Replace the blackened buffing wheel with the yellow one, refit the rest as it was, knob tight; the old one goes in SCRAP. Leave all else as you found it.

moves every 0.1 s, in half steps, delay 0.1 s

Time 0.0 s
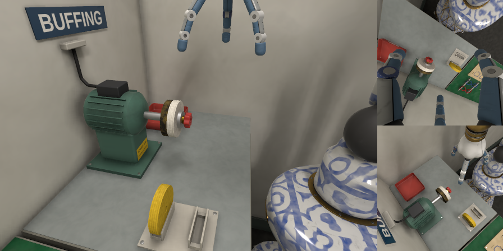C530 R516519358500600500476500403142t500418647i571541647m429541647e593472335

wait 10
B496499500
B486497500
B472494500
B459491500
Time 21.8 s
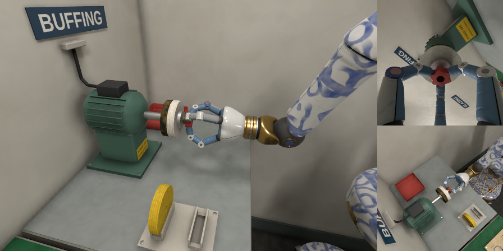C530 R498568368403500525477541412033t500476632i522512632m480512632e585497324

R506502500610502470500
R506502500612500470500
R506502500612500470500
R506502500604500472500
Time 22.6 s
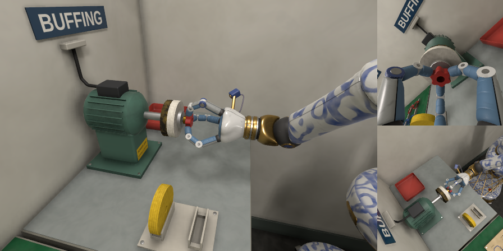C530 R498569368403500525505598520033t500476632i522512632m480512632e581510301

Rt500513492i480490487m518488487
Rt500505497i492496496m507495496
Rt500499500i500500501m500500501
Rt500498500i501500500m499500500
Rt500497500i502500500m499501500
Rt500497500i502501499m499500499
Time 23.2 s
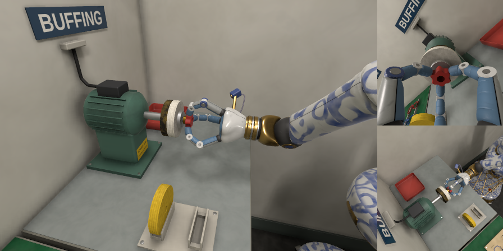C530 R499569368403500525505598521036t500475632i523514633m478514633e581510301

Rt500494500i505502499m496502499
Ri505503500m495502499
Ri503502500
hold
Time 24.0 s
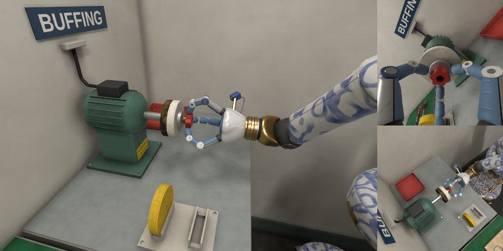C530 R499569368403500526499600499048t500468632i528516633m472516632e581508303

R496500500390500530500
R496498500390498530500
R500498500390498530500
R502498500388498528500
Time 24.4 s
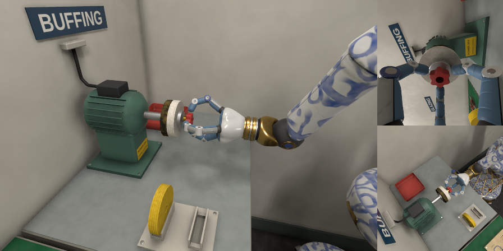C530 R498569369403499526480566428048t500468632i528516633m472516632e583500317

R500500500388498528500
R500500500390500528500
R500500500390500530500
R500500500390500530500
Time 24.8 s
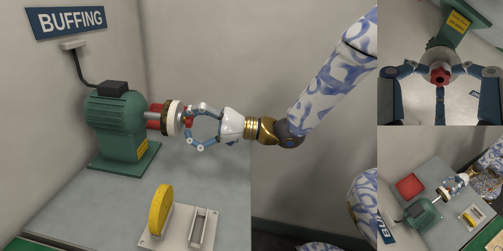C530 R498569368403500526474488404048t500468632i528516633m472516632e586496329

R500498500390498528500
R500498500390498528500
R502500500390500530500
R500500500390500530500
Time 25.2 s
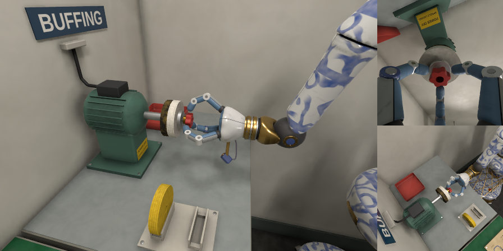C530 R498569368403500526485419444048t500468632i528516633m472516632e588494339

R500500500388498530500
R500500502388498530500
R500500500390500530500
R500500500390500530500
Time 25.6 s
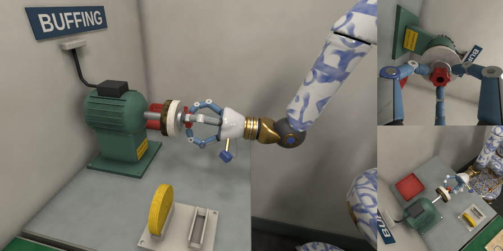C530 R498569368403500525506402521048t500468632i528516633m472516632e590494348

R500500500390498530500
R500500502390498530500
R500500500388500530500
R500500500388500530500
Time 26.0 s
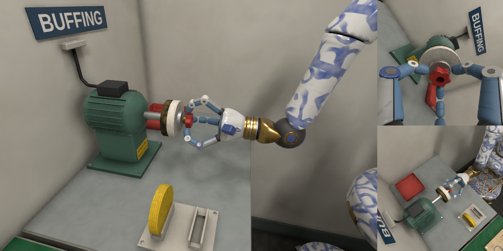C530 R498569369403500525522451584048t500468632i528516633m472516632e593495357

R500498500390498530500
R500500500390498530500
R502500500390500530500
R500500500390500530500
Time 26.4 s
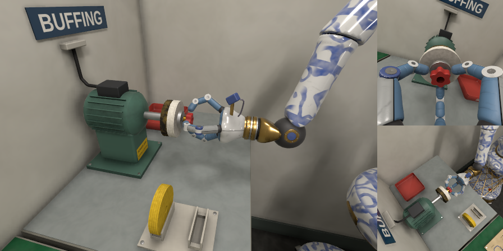C530 R498569368403500525524532592048t500468632i528516633m472516632e596497367

R500500500390498530500e524534568
R500500500390498530500
R502500500390500530500
R500500500390500530500
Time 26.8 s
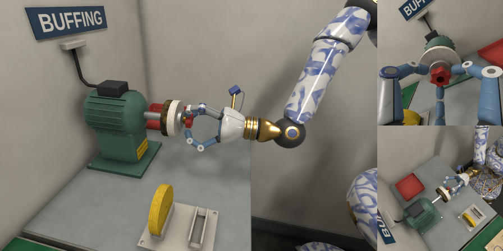C530 R498568368403500525510592539048t500468632i528516633m472516632e600504381

R500500500396498528500
R500498500434498518500
hold
hold
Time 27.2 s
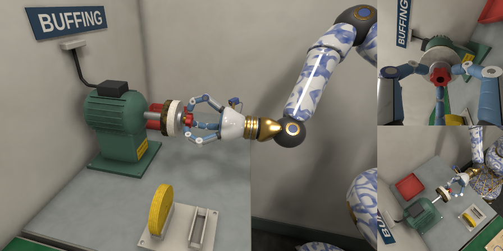C530 R498568368403500525495598480048t500468632i528516633m472516632e605515393

R500500502500500500500
hold
Rt500502500i498499500m502499500
Rt500504500i496498500m504497500
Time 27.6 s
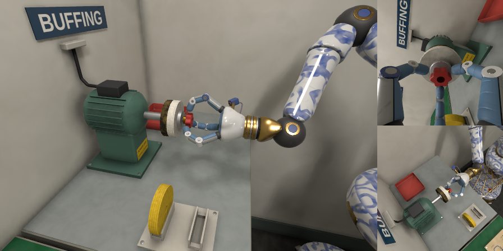C530 R498568369403500525495598479048t500468632i528516633m472516632e605515394

hold
Ri496498500m504498500
Rt500505500i496497500m504498500
Rt500505500i496497500m504498500
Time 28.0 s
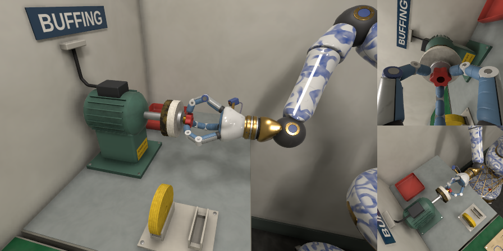C530 R498568369403500525495598480039t500472632i524514633m477513632e605515394

Ri501500500m504498500
Rt500502499i495497497m505497498
R500500500t500509494i484491490m514492491
Rt500513492i479488486m518490487
R500500500508500498500i481489487
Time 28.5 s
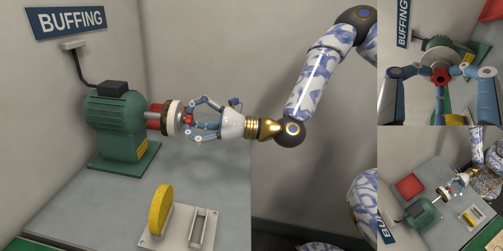C530 R498568369403500525495598480034t500475632i522513632m479512632e605515394

R502500498546500488500t500512493i482489488
R502500498586500478500
R502500498606500472500t500513492i481489487m519490487
R502500500610500470500t500515491i479488485m521489485
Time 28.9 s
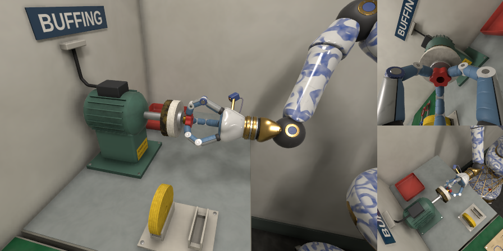C530 R498568369403500525502599511033t500476632i522513632m479512632e603510388

R502500500612500470500t500517489i477486482m523488482
R502500500614500470500i476486481m524487481
R504500500612502470500
R504498500610502470500
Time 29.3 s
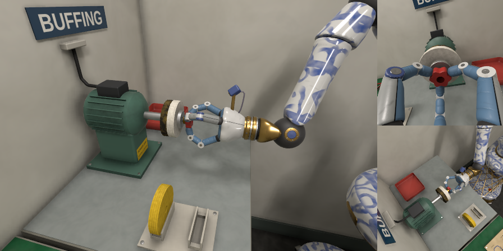C530 R498569368403500524520558579033t500476632i522512632m479512632e598500374

R504498500610500470500
R504498500612500470500
R504498498612502470500
R504498498612502470500
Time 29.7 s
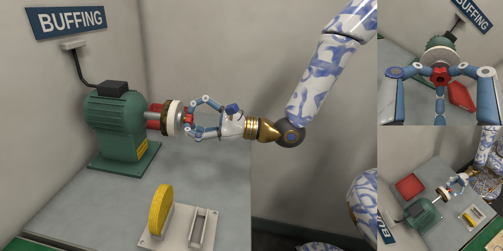C530 R498569368403500524524478595033t500476632i522512632m479512632e595496362

R504498498612500470500
R504498498610500470500
R504498498610500472500
R504498498612500472500
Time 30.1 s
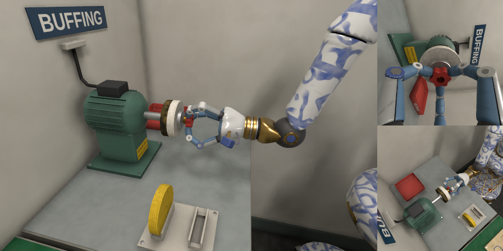C530 R498569369403500525512413548033t500476632i522512632m479512632e592494353

R504498498612500470500
R504498498610500470500
R504500498610500470500
R504500496610500472500
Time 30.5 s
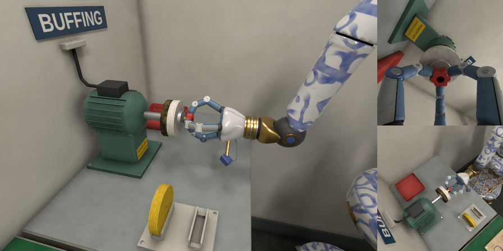C530 R498569369403500525492405469033t500476632i522512632m480512632e590493344

R504500496612500472500
R504500496612500470500
R506500498612500470500
R506502498610500470500
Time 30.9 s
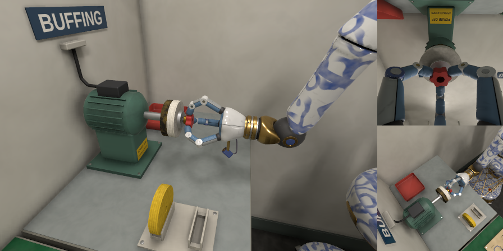C530 R498569369403500525477461411033t500476632i522512632m480512632e587494334

R506502498610500470500
R506502498610500470500
R506502498612500470500
R506502498612500470500
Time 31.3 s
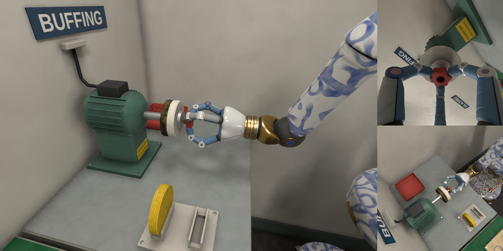C530 R498568368403500525477541412033t500476632i522512632m480512632e585497324

R506502498612500470500
R506502500610500472500
R508502500610500472500
R508502500604502472500e486556418
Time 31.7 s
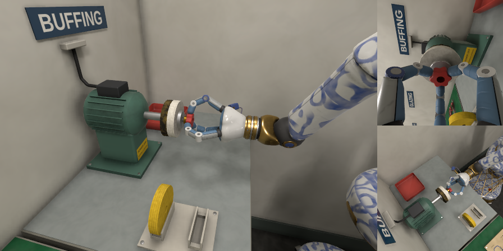C530 R498569368403500525493595471033t500476632i522512632m480512632e583502311

R506500500568502482500e492544438
hold
hold
hold
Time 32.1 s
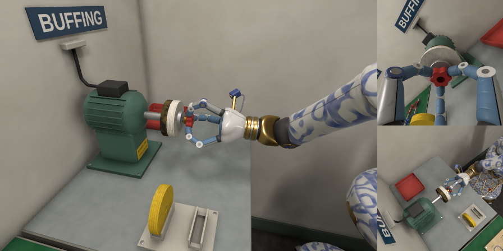C530 R499569368403500525505598521033t500476632i522512632m480512632e581510300

Rt500509495i486493492m513492492
Rt500499500i499500500m501500500
Ri501500500m499500500
Rt500498500i501500500m499501500
Rt500498499i502500499m499500499
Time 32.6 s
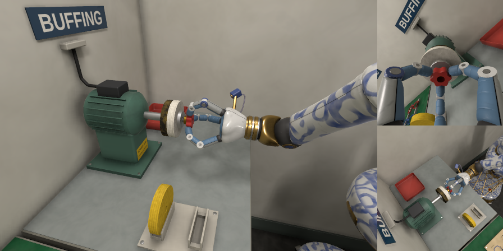C530 R499569368403500525505598520036t500475632i523513633m478514633e581510300

Rt500497500i502501499m499501499
Rt500495500i505503500m495502499
Ri503502500m495503500
Rm496502500
Rm499500500
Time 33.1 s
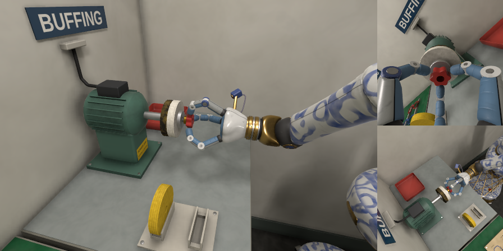C530 R499569368403500525505598520045t500470632i527515633m474515632e581510300

R500500500476500506500t500499501
R498500500434500518500
R498500502402500526500
R496500502390500528500
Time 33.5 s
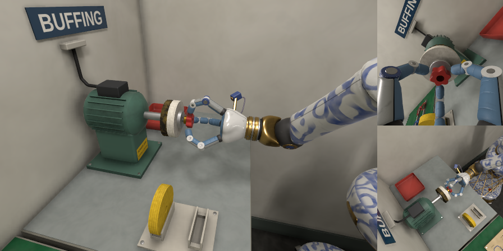C530 R499569368403500526499600499047t500469633i527515633m473516632e581507304

R498498500390498530500
R500498500390498530500
R500500500388498528500
R500500500390500528500
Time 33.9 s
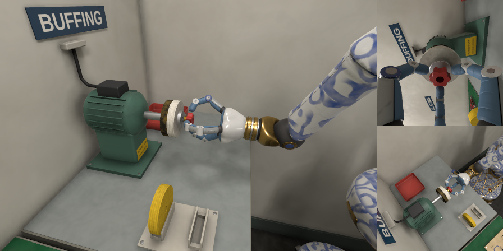C530 R499569368403499525480566428047t500468633i527515633m473516632e584499318

R500498500390500528500
R500498500390498530500
R500500502388498530500
R500500502388500528500
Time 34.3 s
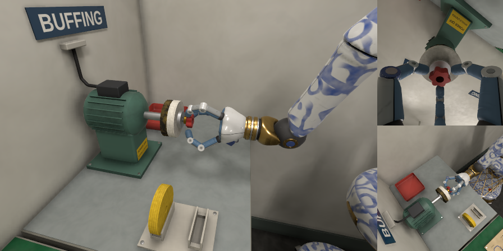C530 R499569368403500526475489404047t500468633i527515633m473516632e586495330

R500500500390500528500
R500500500390498530500
R500500500390498530500
R502498500390500530500
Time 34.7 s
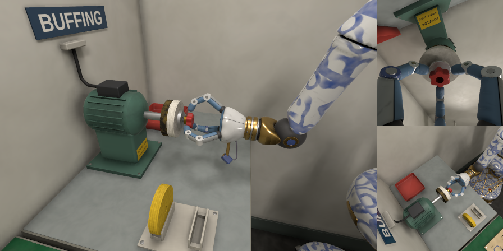C530 R499569368403500526485418444047t500468633i527515633m473516632e588494339

R502498500388500530500
R500500500390498528500
R500500500390498528500
R500500500390500530500
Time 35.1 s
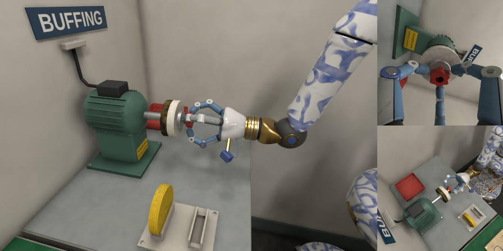C530 R499569368403500525505402521047t500468633i527515633m473516632e591493348

R500500500390500530500
R500500502388500530500
R500500500390500530500
R500500500390500530500
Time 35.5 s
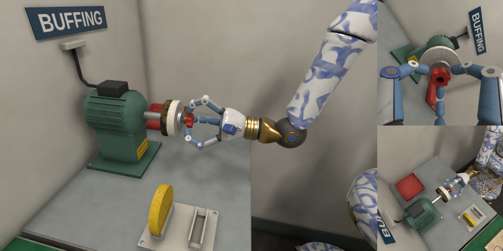C530 R499568368403500526522451584047t500468633i527515633m473516632e593494357

R500500500390498530500
R500500500390498530500
R500500500390500530500
R500500500388500530500
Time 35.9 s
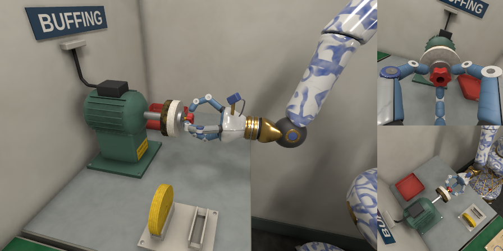C530 R499569368403500525524531592047t500468633i527515633m473516632e596497368

R500500500388500530500
R500500500390500530500
R500500500390500530500
R502500500390498530500
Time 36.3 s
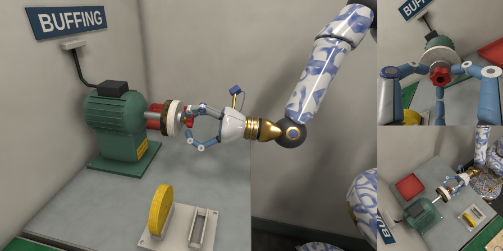C530 R499568368403500526511592538047t500468633i527515633m473516632e600504380

R502498502414498524500
R500498500456500512500
R498500498490500504500
hold
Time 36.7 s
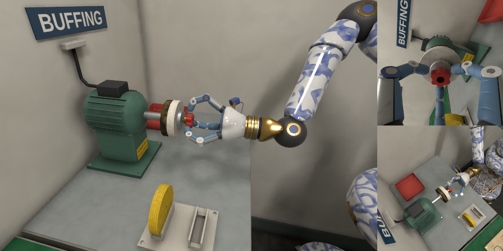C530 R499568369403500525495598480047t500468633i527515633m473516632e605512392

hold
Rt500504500i496498500m504498500
hold
Ri496498500m504498500
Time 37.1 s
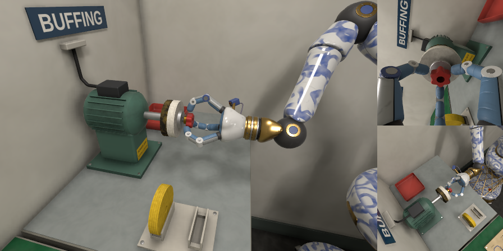C530 R499568368403500525494598480046t500469633i527515633m473515632e604513392

Rt500505500i496498500m504498500
Rt500506500i499500500m504498500
Rm504498500
Rt500502498i495497498m504497498
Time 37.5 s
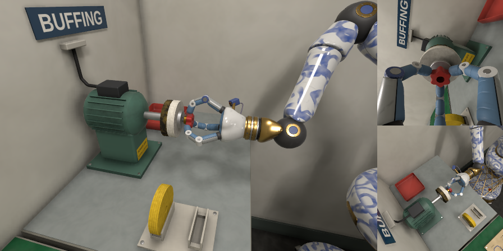C530 R499568368403500525495598480037t500474633i523514633m478513633e604513392

Rt500509494i485491491m513492491
Rt500513491i479488486m518489486
Ri481489487m518490488
R502500500524500494500t500513492i481489487m518490488
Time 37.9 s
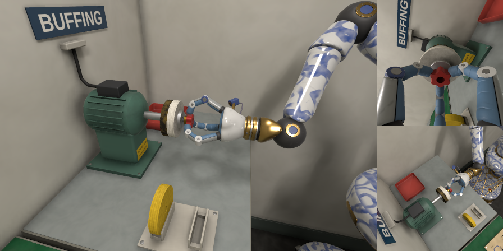C530 R498568368403500525495598480033t500476632i522513632m479511631e604513392

R504500500566500482500t500515491i479487485m520489486
R504500500598500474500t500517489i477486482m523489483
R504500500612500470500i477485482m524489482
R504500500614500470500
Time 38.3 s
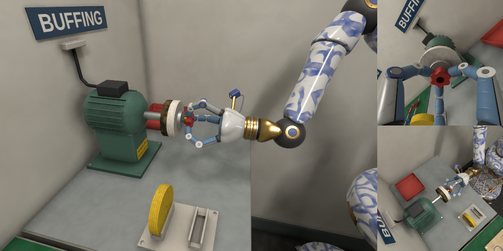C530 R498569368403500525507595530032t500476632i521513632m479510631e602507384

R504500500612500470500
R504500500612500470500
R506498500612502470500
R506498500612502470500
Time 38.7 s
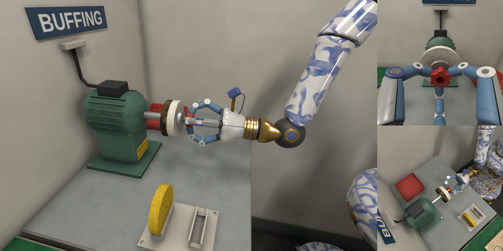C530 R498569368403500524522541589032t500476632i521512632m479510631e597499371

R506498500612500470500
R506498498614500470500
R506498498614500470500
R506498498614502470500m525490482
